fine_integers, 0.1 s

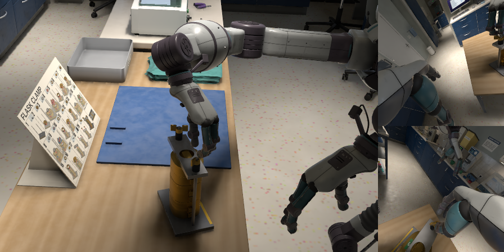R 715 221 301, 0 1 -100, -50 86 1, 25, tips 21 35 154, 33 80 155, 9 81 155. L 475 491 322, 1 0 -100, -92 -39 -1, 119, tips 22 14 152, 30 -130 154, 6 -130 154. Base. Camera 792 1243 1019, -4 -84 -54, -100 2 4
71514,22130,30088,-8213,30320,129,2458,2113,3543,15358,3330,8025,15486,882,8057,15465,47525,49129,32214,-26143,17367,-126,11900,2153,1368,15190,2990,-12964,15358,580,-13013,15448,0,0,0

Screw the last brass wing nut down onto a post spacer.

71515,22130,29888,-7282,30554,129,2444,2102,3504,15357,3329,8031,15485,877,8041,15484,47550,49138,32194,-26144,17368,-123,11900,2154,1367,15190,2990,-12964,15358,580,-13013,15448,-1,5,2
